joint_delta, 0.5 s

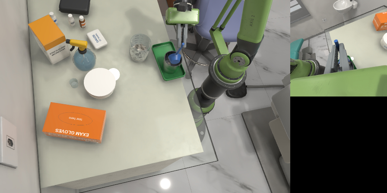R joints 47 14 119 7 116 -2, 259 -31 197, 16 87 -46, 98 -18 0, 7. Camera 575 398 927, -19 -35 -92, -97 22 11

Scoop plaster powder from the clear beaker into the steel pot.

R579649457376731260493
